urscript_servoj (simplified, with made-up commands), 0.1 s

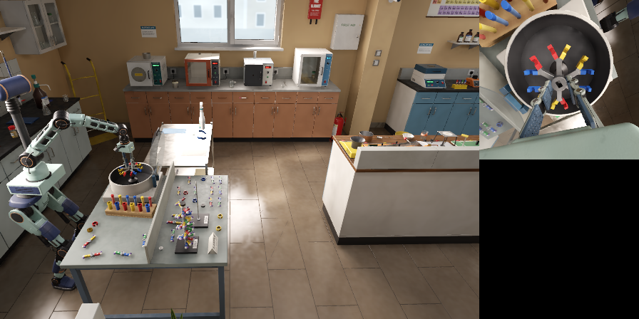R joints -6 40 22 80 -15 62 -49, 572 200 220, 0 1 -100, -98 19 0, 34. Torso joints 341. Base. Camera 1450 -1583 1351, -4 86 -51, 100 6 1
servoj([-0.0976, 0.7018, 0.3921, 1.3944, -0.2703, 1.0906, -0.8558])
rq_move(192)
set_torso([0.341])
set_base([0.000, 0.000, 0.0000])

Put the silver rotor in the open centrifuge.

servoj([-0.0989, 0.7136, 0.3874, 1.4044, -0.2763, 1.0707, -0.8530])
rq_move(210)
